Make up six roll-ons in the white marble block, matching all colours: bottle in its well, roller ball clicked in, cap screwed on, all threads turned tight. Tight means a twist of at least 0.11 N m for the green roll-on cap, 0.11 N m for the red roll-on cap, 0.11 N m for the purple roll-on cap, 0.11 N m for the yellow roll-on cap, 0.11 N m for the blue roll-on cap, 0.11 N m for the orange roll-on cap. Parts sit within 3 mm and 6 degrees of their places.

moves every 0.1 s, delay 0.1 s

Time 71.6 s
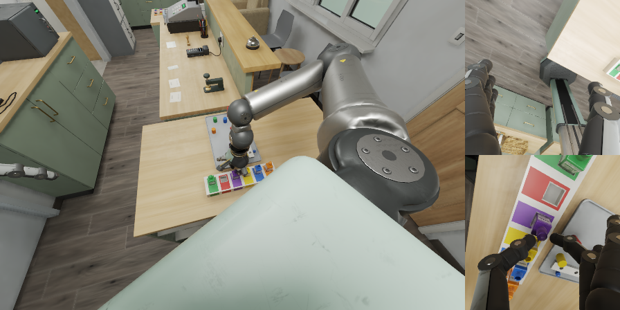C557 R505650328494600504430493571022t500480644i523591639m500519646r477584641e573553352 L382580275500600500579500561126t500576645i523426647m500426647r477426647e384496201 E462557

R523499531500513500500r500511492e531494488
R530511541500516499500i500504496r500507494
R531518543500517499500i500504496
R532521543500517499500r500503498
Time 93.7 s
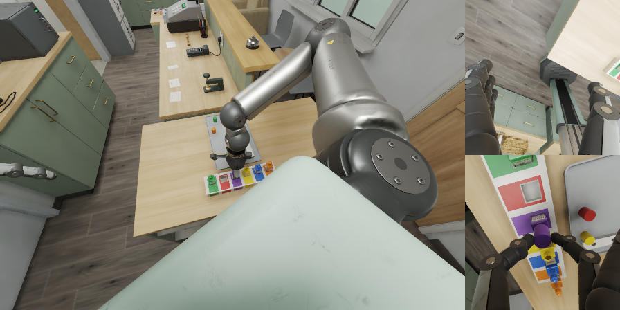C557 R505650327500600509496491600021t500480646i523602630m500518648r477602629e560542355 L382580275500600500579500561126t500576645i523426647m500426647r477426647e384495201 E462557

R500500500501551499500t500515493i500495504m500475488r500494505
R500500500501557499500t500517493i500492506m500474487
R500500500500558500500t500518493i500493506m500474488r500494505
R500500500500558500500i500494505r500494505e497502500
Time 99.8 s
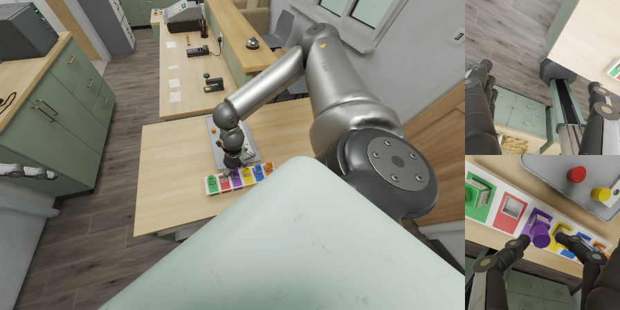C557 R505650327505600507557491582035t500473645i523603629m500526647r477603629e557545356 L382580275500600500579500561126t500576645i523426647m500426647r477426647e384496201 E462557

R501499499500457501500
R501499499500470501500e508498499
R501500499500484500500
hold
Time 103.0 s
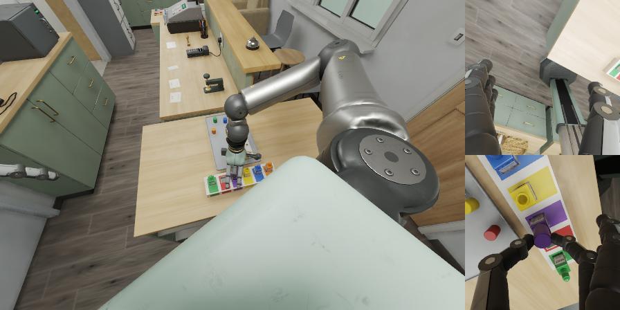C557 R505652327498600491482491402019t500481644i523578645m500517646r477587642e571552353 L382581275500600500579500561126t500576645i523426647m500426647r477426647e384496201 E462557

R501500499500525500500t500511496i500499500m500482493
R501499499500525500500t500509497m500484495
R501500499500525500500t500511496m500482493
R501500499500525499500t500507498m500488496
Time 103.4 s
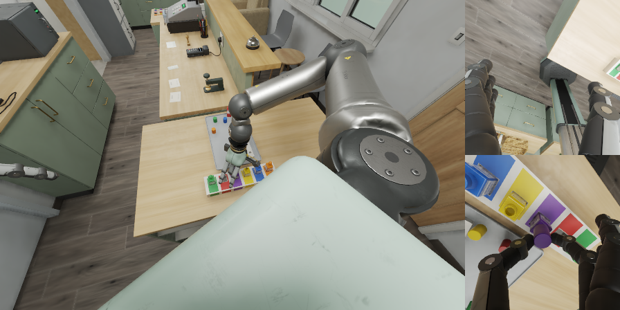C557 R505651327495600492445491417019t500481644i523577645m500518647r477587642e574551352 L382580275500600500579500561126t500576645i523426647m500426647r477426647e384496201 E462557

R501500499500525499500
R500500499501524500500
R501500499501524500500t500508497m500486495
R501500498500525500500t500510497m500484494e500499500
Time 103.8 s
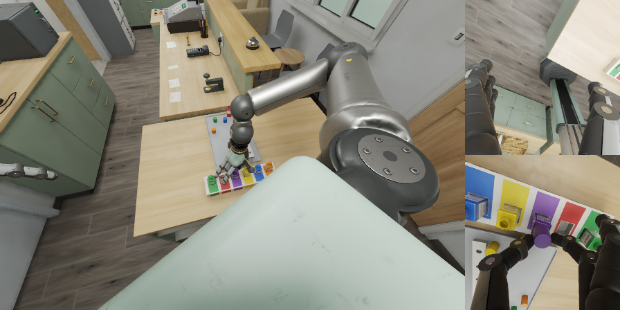C557 R505651327493600495418491443020t500480645i523577645m500518647r477587642e576553351 L382580275500600500579500561126t500576645i523426647m500426647r477426647e384496201 E462557

R501500499500526500500t500508497m500486495
R501500499500525500500t500510497m500484494
R501500499500525500500t500510496m500482493
R501500499500524500500t500512496m500480492
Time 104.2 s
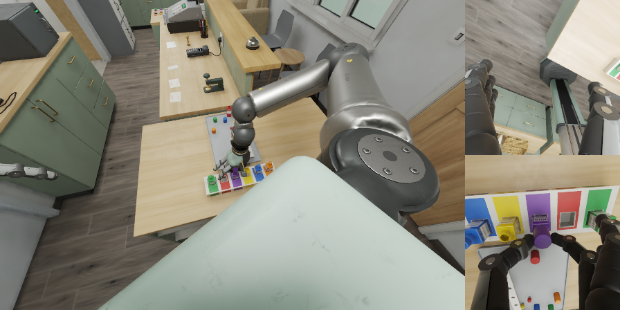C557 R505652327491600498403491478019t500481644i523577645m500518647r477587642e577553351 L382580275500600500579500561126t500576645i523426647m500426647r477426647e384496201 E462557

R501499499500518500500t500513495m500477490
R501499499500512500500t500515494m500475488
R501499499500498500500m500474488
Rt500515494
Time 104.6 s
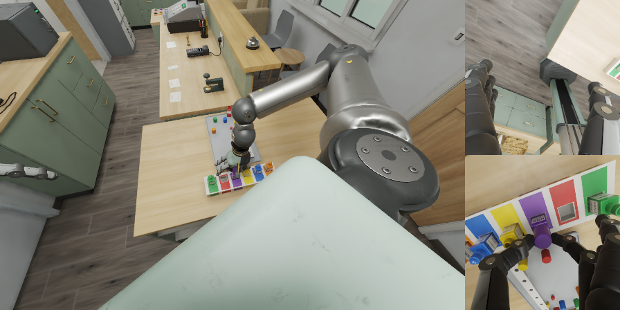C557 R505652327491600500400491500018t500481644i523577645m500517646r477587642e577554351 L382580275500600500579500561126t500576645i523426647m500426647r477426647e384496201 E462557

hold
hold
hold
R500499499500505500500
R500499499500509500500
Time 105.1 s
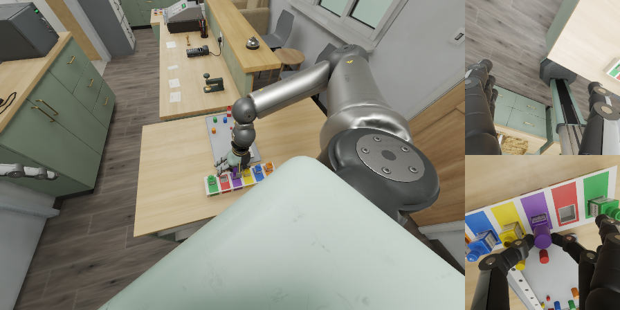C557 R505652327491600499400491496018t500481644i523577645m500517646r477587642e577554351 L382580275500600500579500561126t500576645i523426647m500426647r477426647e384496201 E462557

R501499499500509500500
R501499499500507500500
hold
hold
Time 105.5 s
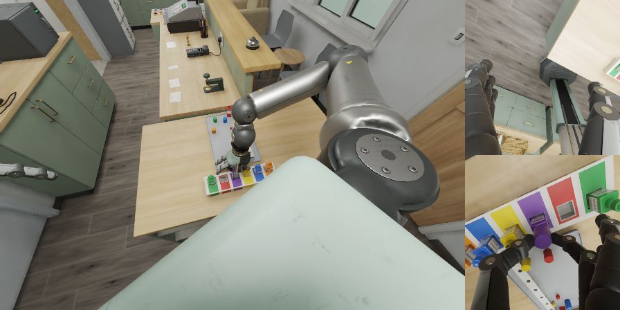C557 R505652327491600500401491507018t500481644i523577645m500517646r477587642e577554351 L382580275500600500579500561126t500576645i523426647m500426647r477426647e384496201 E462557

Rt500512496m500480492
Rt500504499m500493498
R501498499t500499500m500501500
hold
Rt500499500
R500498499t500499500m500500499
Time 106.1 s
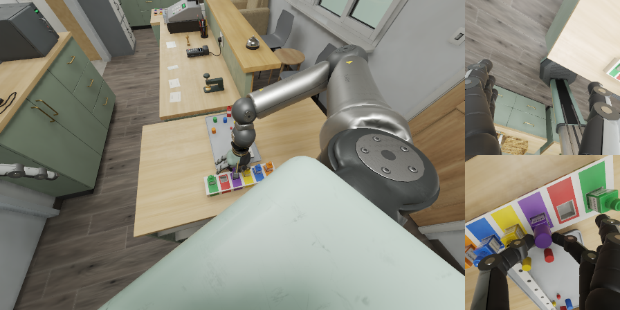C557 R505651327491600500401491507022t500480645i523577645m500520647r477587642e577554351 L382580275500600500579500561126t500576645i523426647m500426647r477426647e384496201 E462557

R500492500t500497500m500502500
R499487502t500492500i500508496m500507500r500505496
R495485513500496500500t500492500i500514492m500507500r500508494
R489487526500492500500t500495500i500514492m500505500r500512491
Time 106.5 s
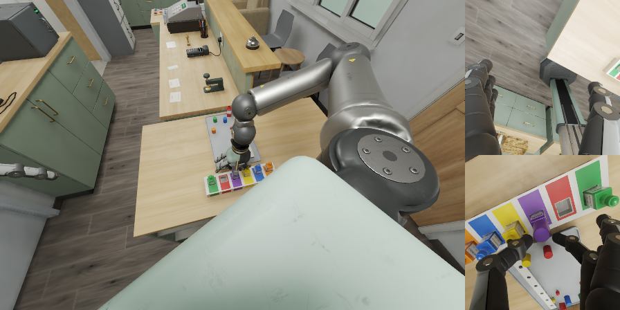C557 R505648329491600500401491506030t500476645i523580644m500523647r477588640e577553351 L382580275500600500579500561126t500576645i523426647m500426647r477426647e384496201 E462557

R483495542501489500500i500513492r500512491e489492504
R479503552501486500500i500511493r500509493
R478508556500484499500i500509493
R478511556500484499500i500507494
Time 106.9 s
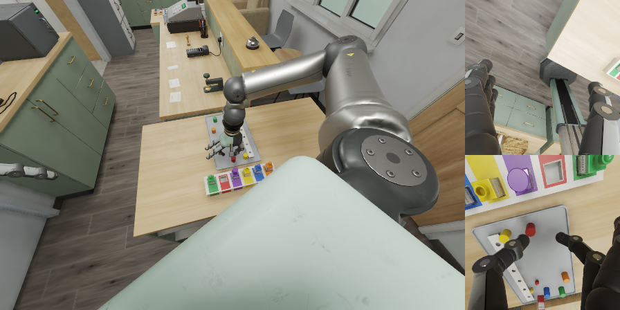C557 R497646348492600499401491487036t500472645i523597634m500526647r477601631e573549352 L382580275500600500579500561126t500576645i523426647m500426647r477426647e384496201 E462557

R478512555501485500500i500505496r500501499e466501509
R479512555501485500500r500501499e462500507
R478512556501484500500e458503506
R479513555502484500500e453506503 Le501500503
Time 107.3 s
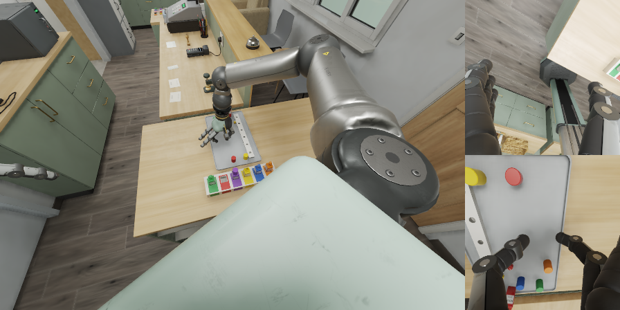C557 R487652373493600496407492465036t500472645i523603629m500526647r477602630e559550355 L382580275500600500579500561126t500576645i523426647m500426647r477426647e384495200 E462557

R480512553502485500500e449509501
R481513549501487500500e442507496
R485514541501489500500e445513492
R487510534502491500500e449515489
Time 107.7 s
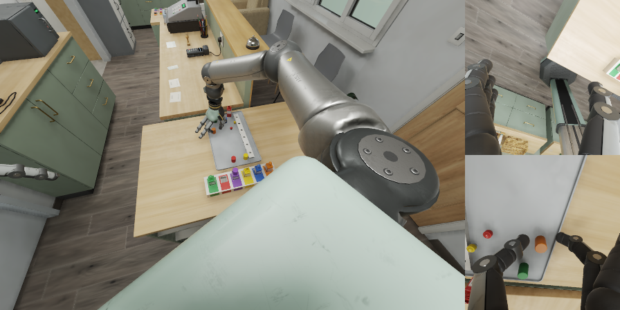C557 R478659395494600495417492445036t500472645i523603629m500526647r477602629e537553355 L382580275500600500579500561126t500576645i523426647m500426647r477426647e385495200 E462557

R493509521502494500500
R497505510
R501503503501499500500
hold
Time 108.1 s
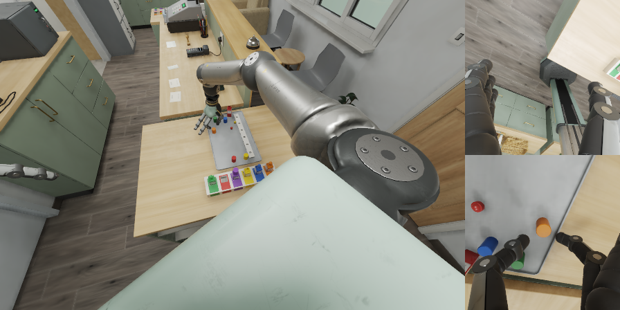C557 R475662404494600496421493439036t500472645i523603629m500526647r477602629e523558352 L383580275500600500579500561126t500576645i523426647m500426647r477426647e385495200 E462557

hold
hold
hold
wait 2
R501499497
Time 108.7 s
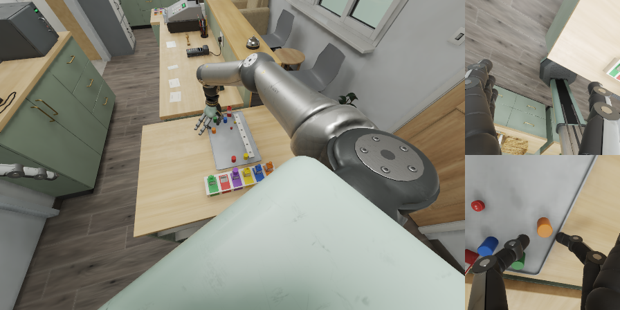C557 R475663404495600496421493438036t500472645i523603629m500526647r477602629e522558352 L383580275500600500579500561126t500576645i523426647m500426647r477426647e385495200 E462557

hold
R502499498
hold
hold
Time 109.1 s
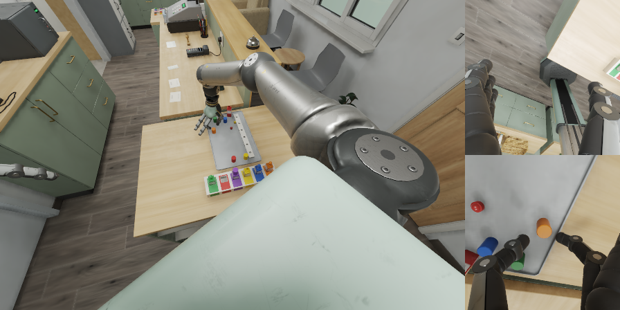C557 R475663403495600496421493439036t500472645i523603629m500526647r477602629e522558352 L383580275500600500579500561126t500576645i523426647m500426647r477426647e385495200 E462557

R499503496
R497507495
R498509496
R500509498
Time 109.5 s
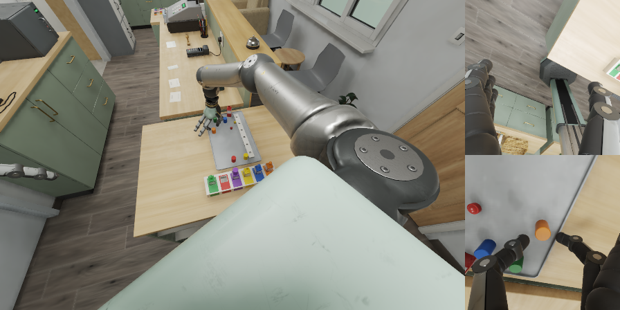C557 R474665403495600496421493439036t500472645i523603629m500526647r477602629e521559351 L382580275500600500579500561126t500576645i523426647m500426647r477426647e385495200 E462557

R501508498
R502507498
hold
R501500498
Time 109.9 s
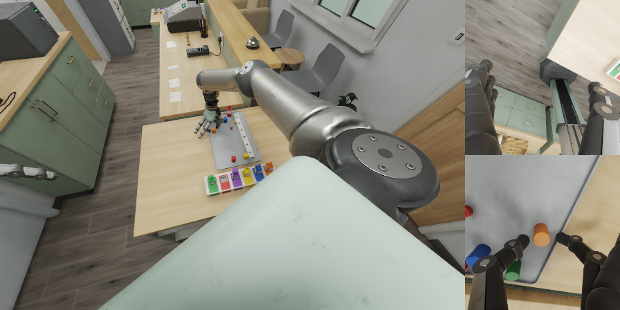C557 R474669402495600496421493439036t500472645i523603629m500526647r477602629e519563350 L383580275500600500579500561126t500576645i523426647m500426647r477426647e385495200 E462557

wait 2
Rt500502500m500498500
R502500499t500505500m500494500
hold
Rt500505500m500495500
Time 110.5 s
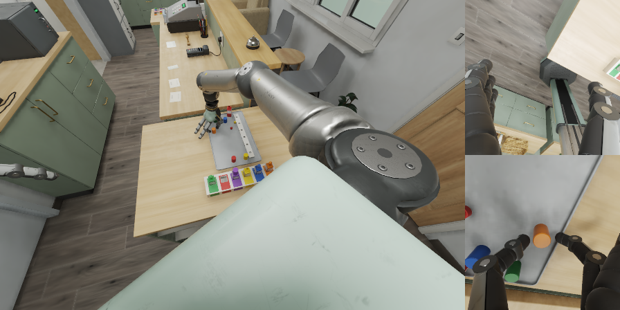C557 R474669403495600496421493439034t500474645i523603629m500525647r477602629e519563350 L383580275500600500579500561126t500576645i523426647m500426647r477426647e385495200 E462557

Rt500505500m500494500
Rt500505500m500494500
Rt500505500m500494500
R501498498t500502499m500495498
